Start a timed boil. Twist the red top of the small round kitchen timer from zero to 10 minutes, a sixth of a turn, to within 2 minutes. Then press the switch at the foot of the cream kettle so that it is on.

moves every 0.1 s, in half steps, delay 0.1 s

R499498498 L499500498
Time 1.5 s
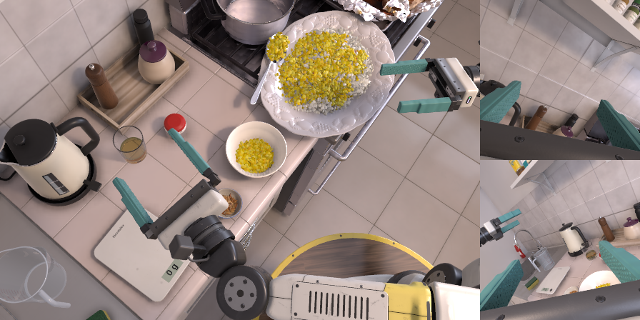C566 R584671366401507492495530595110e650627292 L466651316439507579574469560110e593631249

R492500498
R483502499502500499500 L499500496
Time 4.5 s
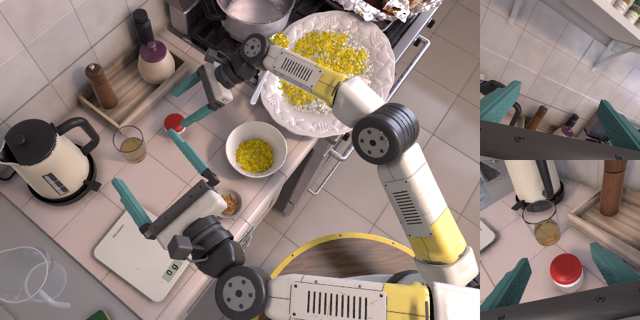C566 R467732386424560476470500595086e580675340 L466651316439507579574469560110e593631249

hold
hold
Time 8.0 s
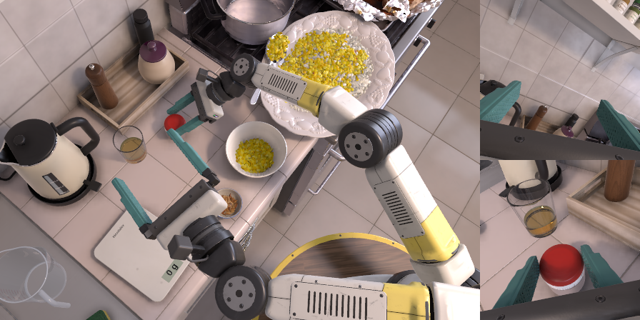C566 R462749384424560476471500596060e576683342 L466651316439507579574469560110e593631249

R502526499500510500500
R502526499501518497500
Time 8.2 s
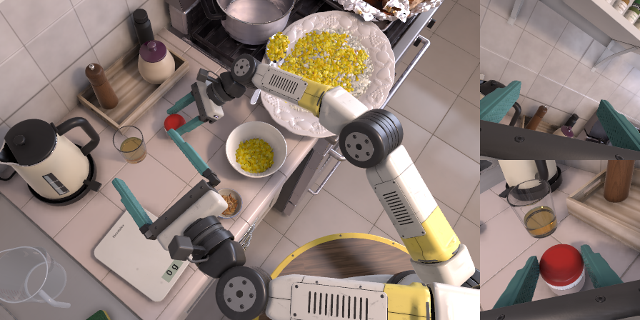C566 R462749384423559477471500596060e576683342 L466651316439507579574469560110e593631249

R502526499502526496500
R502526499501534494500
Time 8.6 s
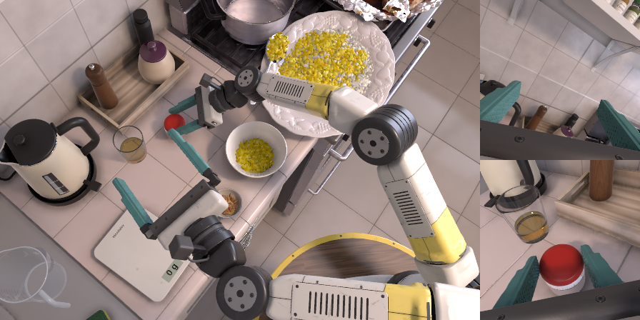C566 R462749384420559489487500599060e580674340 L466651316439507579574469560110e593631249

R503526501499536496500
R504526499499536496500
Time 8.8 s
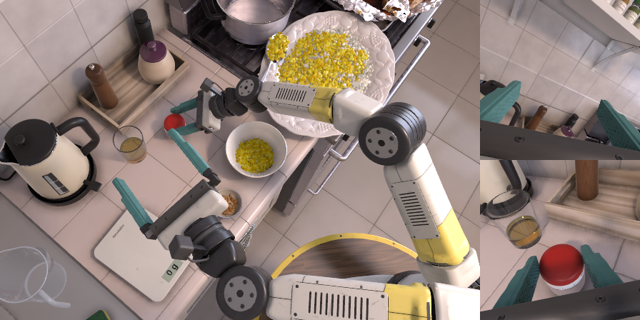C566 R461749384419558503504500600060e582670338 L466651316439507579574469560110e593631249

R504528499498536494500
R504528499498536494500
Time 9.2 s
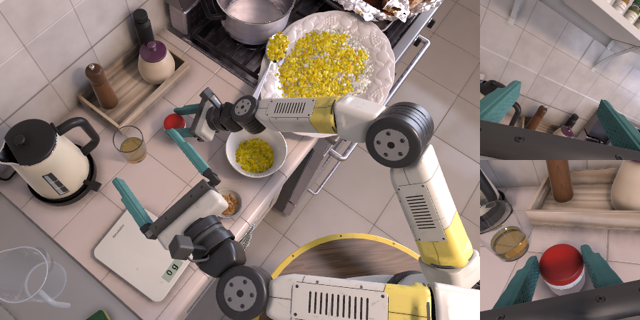C566 R461749385423559526531500595060e582665335 L466651316439507579574469560110e593631249

R504528499498536497500
R504528499498536497500
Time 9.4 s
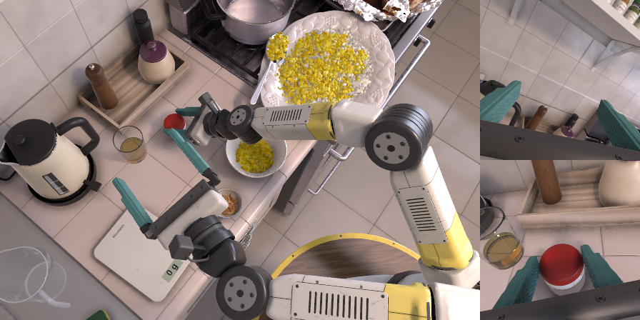C566 R462749385427559536544500590060e580663332 L466651316439507579574469560110e593631249

R504528499497536495500e450498461
R506528498497534495500e447502461
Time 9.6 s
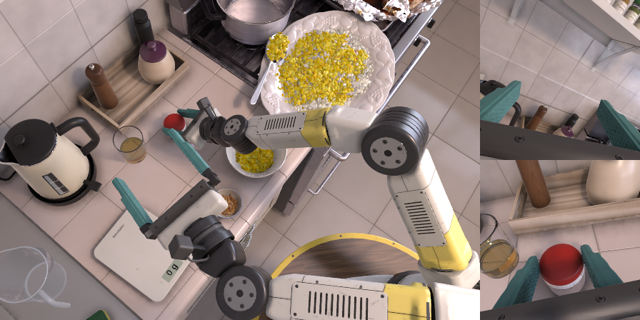C566 R462749385433559545556500583060e578662329 L466651316439507579574469560110e593631249

R506528498498530497500e456508469
R506528498498524497500
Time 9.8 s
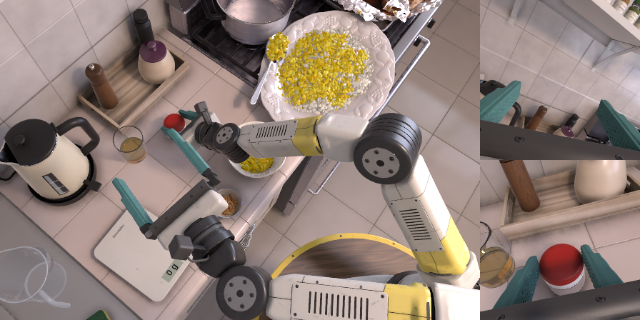C566 R462749385440559554566500575060e573661325 L466651316439507579574469560110e593631249

hold
R506528498497504495500
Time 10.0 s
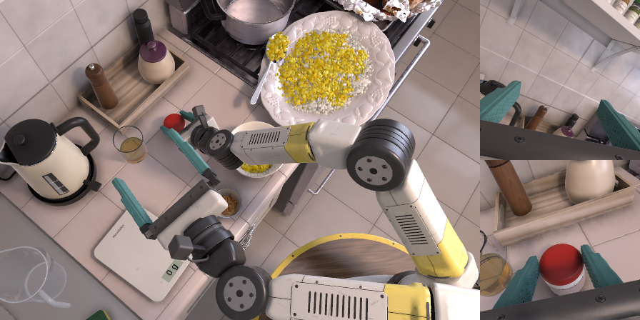C566 R462749386445558559573500568060e570661322 L466651316439507579574469560110e593631249

hold
hold
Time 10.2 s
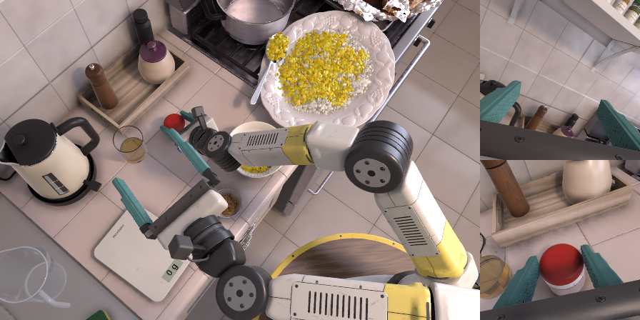C566 R462749386445558560574500567060e569661322 L466651316439507579574469560110e593631249

R506514498
R506502498495502496517
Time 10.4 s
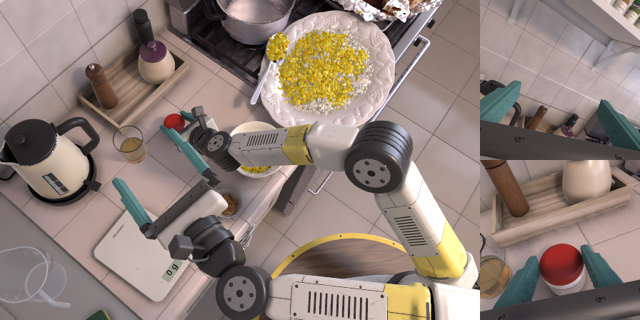C566 R462749386445559560574500567060e569661321 L466651316439507579574469560110e593631249

R505498497
R505498497499500498500
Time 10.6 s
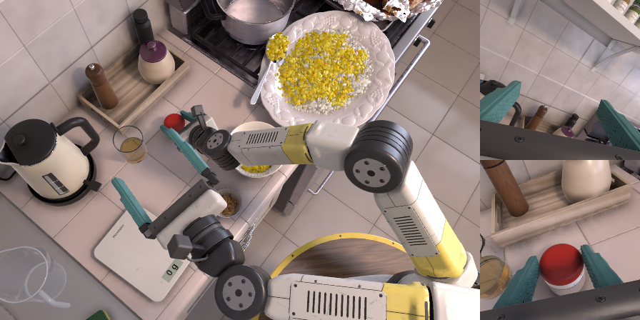C566 R462749386446560559574501567060e569661321 L466651316439507579574469560110e593631249

hold
hold
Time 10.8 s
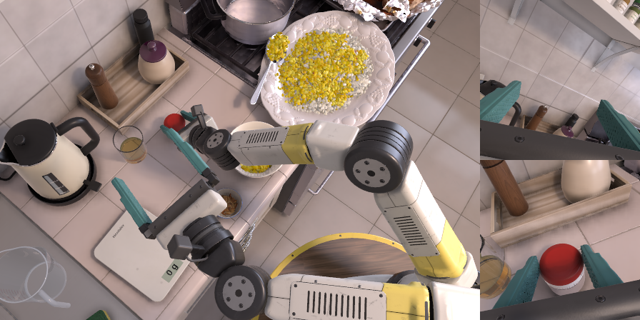C566 R462749386446560559574500567070e569661321 L466651316439507579574469560110e593631249

hold
R502496496
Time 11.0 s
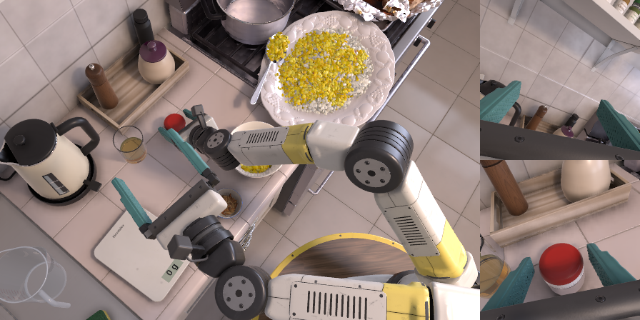C566 R462749386447560559574500567077e569660321 L466651316439507579574469560110e593631249

R506488494
R508476490
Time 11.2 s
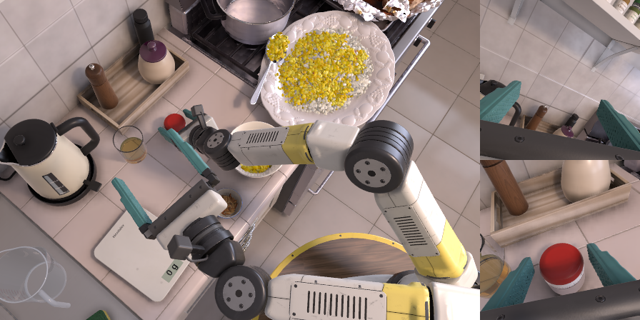C566 R462749385447560559574500567077e569660321 L466651316439507579574469560110e593631249

R510454479
R513436465500498500500
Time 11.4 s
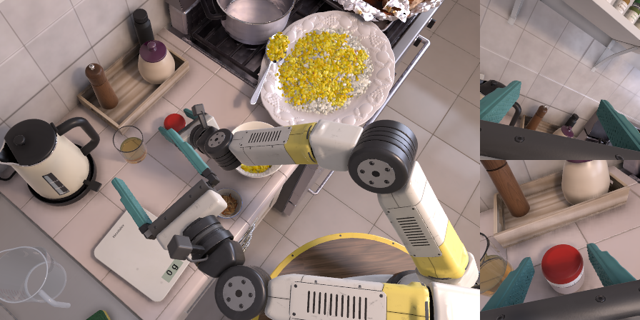C566 R463745384447560559574500567077e570659320 L466651316439507579574469560110e593631249

R509424448500490500500
R499424433499484498460
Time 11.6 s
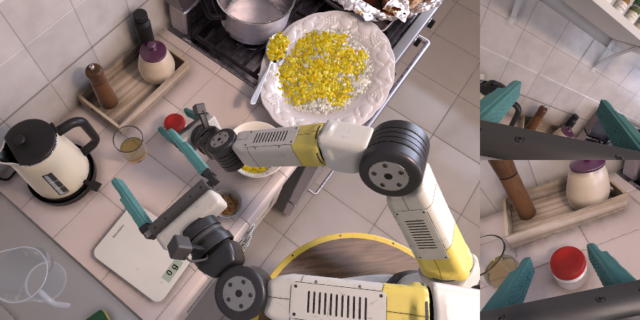C566 R464740381446560559574500568077e573654317 L466651316439507579574469560110e593631249

R485434419499476498460
R469448410500470500460
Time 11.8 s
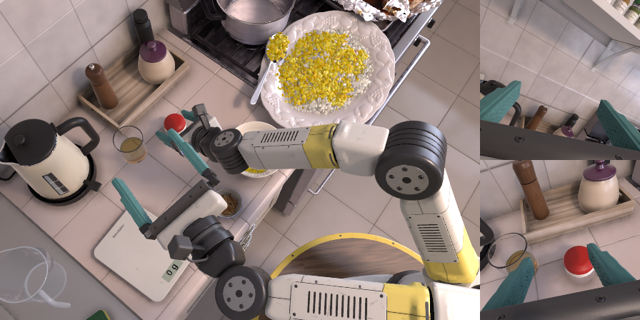C566 R463729371441561554568500574077e577648314 L466651316439507579574469560110e593631249

R459466410500468500500
R449484409500466500460
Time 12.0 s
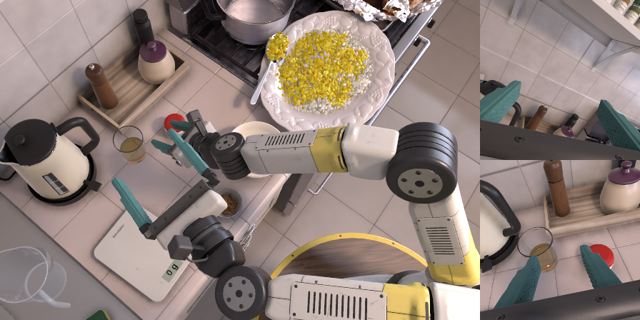C566 R459724361436561547558500581048e580645312 L466651316439507579574469560110e593631249

R440500413501464502462
R433514417499464503500
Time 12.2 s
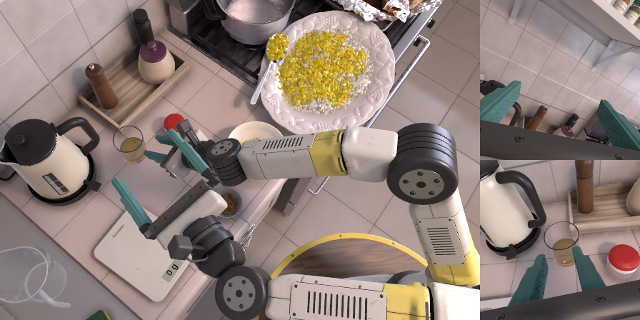C566 R455723354431561540550500587037e580645311 L466651316439507579574469560110e593631249

R428528428501466504500
R428540442501470504500
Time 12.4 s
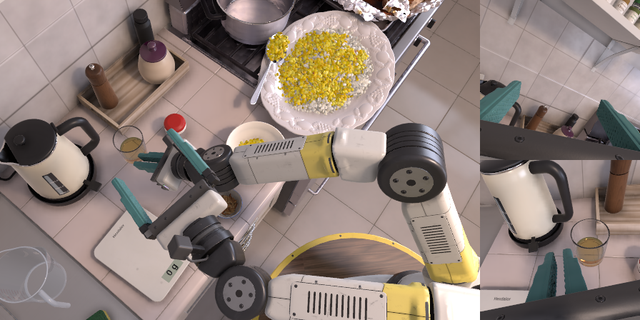C566 R445726343425560528535500594001e577648313 L466651316439507579574469560110e593631249

R433548460501476504500
R445546479501484504500
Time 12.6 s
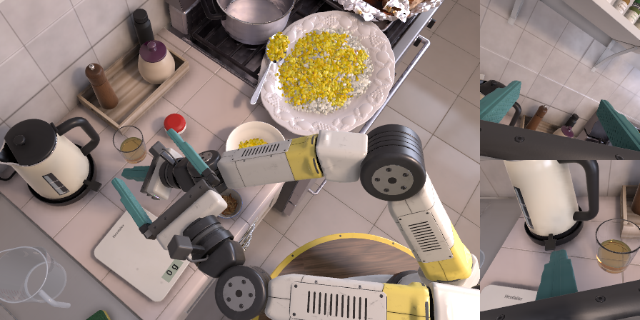C566 R438730338422559521526500596000e571653315 L466651316439507579574469560110e593631249

R463534491501490502500
R479520497
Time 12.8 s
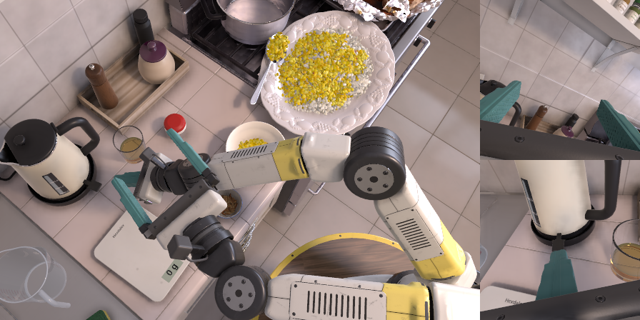C566 R431736335420558516519500598000e566660318 L466651316439507579574469560110e593631249

R493508500
R499500498
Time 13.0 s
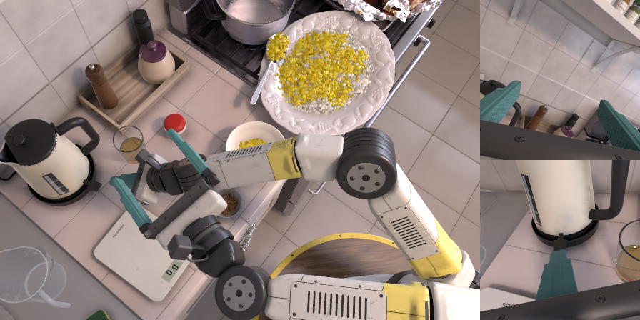C566 R429738336420558515518500598000e564664319 L466651316439507579574469560110e593631249

hold
hold
R497500499
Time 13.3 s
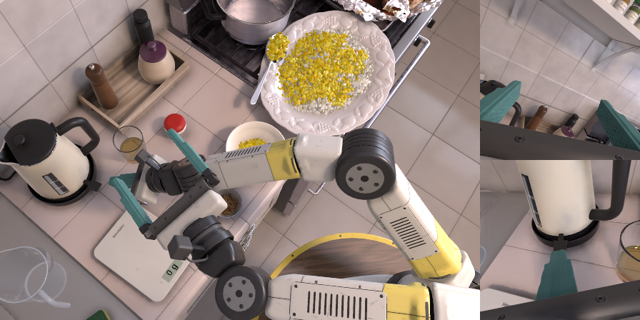C566 R429738336420558515518500598000e564664319 L466651316439507579574469560110e593631249

R487502502
R471504503
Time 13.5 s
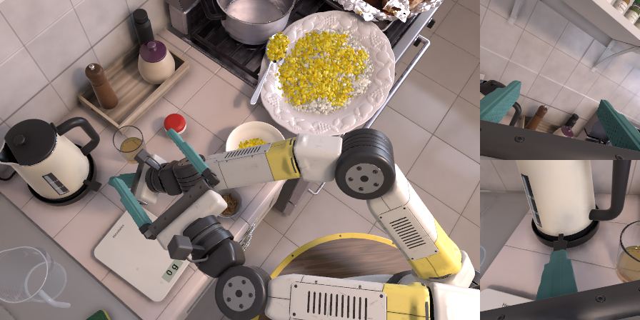C566 R428738336420558515518500598000e564665319 L466651316439507579574469560110e593631249

R457508504
R450516504
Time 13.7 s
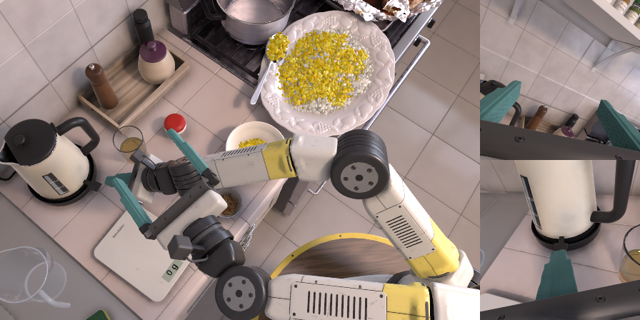C566 R425739336420558515518500598000e561669321 L466651316439507579574469560110e593631249

R448522505
R462526504
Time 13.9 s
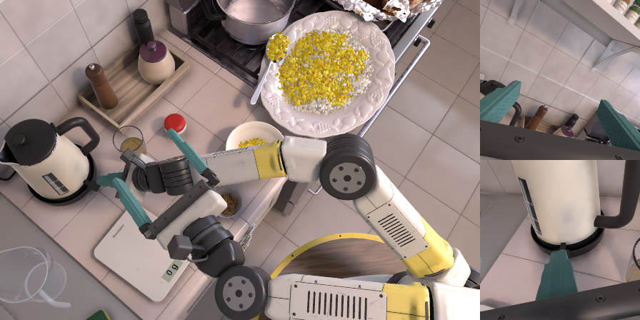C566 R419741337420559515518500598000e557676322 L466651316439507579574469560110e593631249

R479528502
R493524500
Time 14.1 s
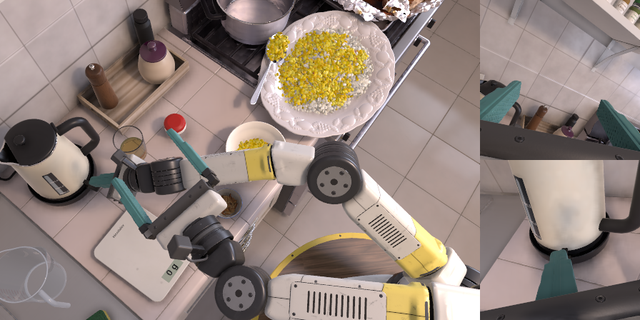C566 R414744338420559515518500598000e553682322 L466651316439507579574469560110e593631249

R502522499
R503520501
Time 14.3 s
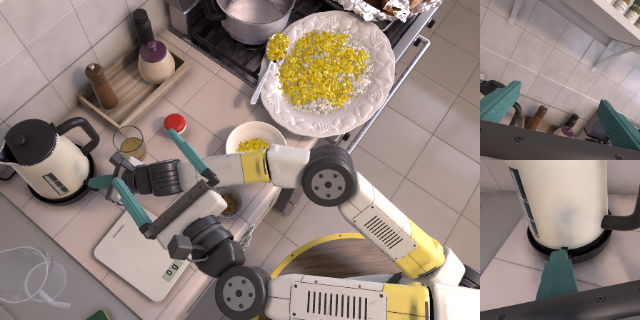C566 R413748338420558515518500598000e552685321 L466651316439507579574469560110e593631249

R502518499
R502514496
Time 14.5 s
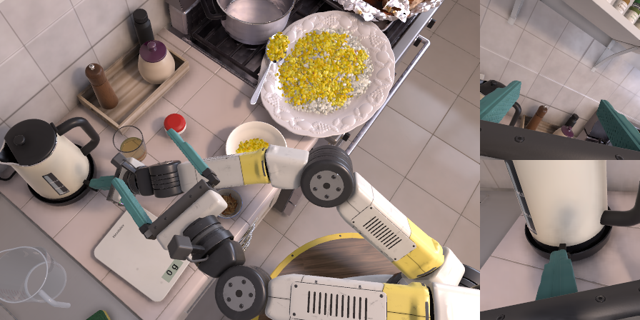C566 R413750338420558515518500598000e552685321 L466651316439507579574469560110e593631249

hold
hold
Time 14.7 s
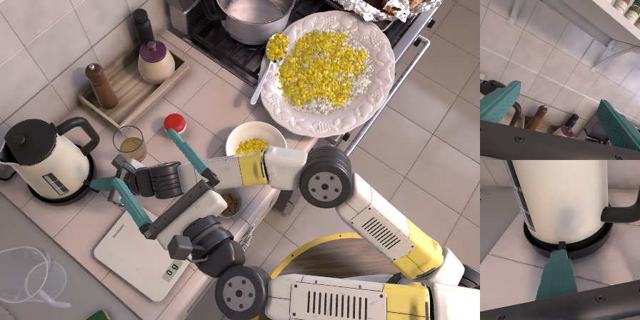C566 R413752338420558515518500598000e551686321 L466651316439507579574469560110e593631249

hold
R503486498
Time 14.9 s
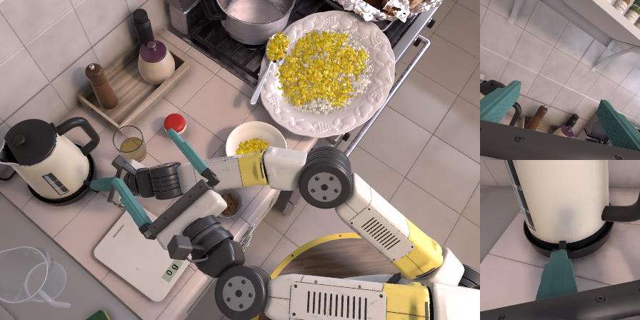C566 R413752338420558515518500598000e551686321 L466651316439507579574469560110e593631249

R506474498500500500540
R512454497500500500540
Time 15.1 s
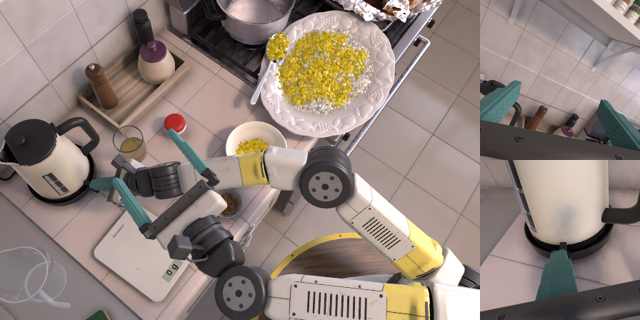C566 R413750338420558515518500598000e551686321 L466651316439507579574469560110e593631249

R520436494500500500540
R539424491500500500540
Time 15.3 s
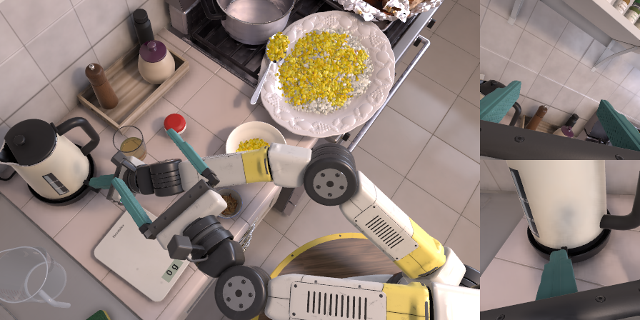C566 R414746338420558515518500598000e553683321 L466651316439507579574469560110e593631249

R555426490500500500540
R559436487500500500540
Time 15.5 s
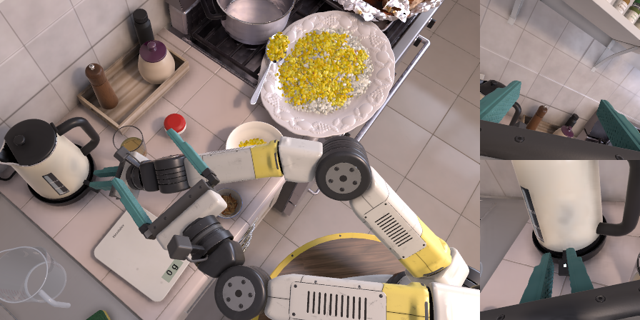C566 R419736337420558515519500598032e557676322 L466651316439507579574469560110e593631249

R557452488500500500540
R543470488500500500540
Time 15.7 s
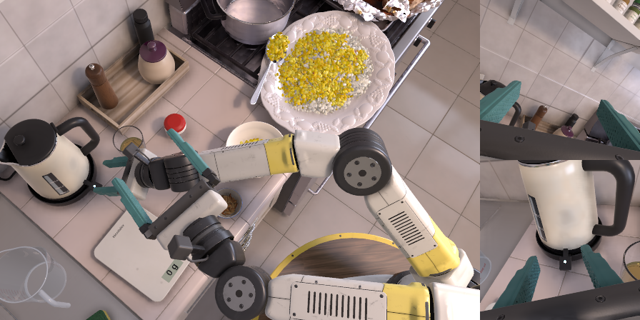C566 R425730336420558515519500598071e563668322 L466651316439507579574469560110e593631249

R527482494500500500529
R513492494
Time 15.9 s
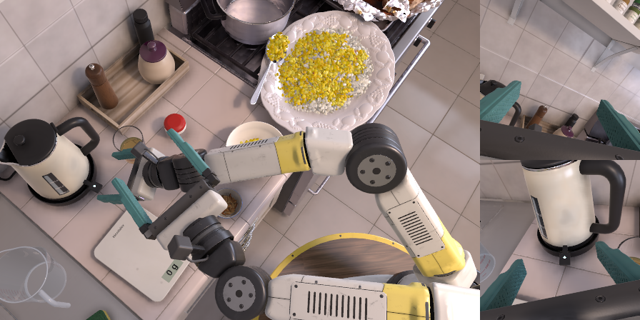C566 R429727335420558515519500598109e567662321 L466651316439507579574469560110e593631249

hold
hold
